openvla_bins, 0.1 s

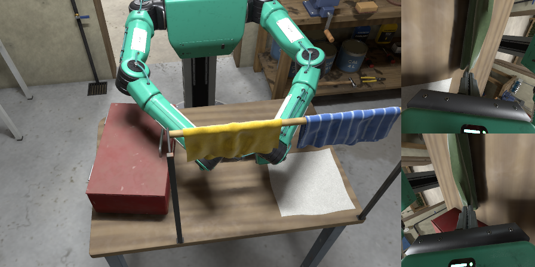R 6 59 1257, -9 -4 100, 10 99 4, 2. L 199 42 1275, -9 -4 100, -10 -99 -5, 2. Base. Camera 1091, 0 -64 -77

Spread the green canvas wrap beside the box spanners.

129 134 132 131 127 128 0 128 134 133 130 128 128 0 128 128 128
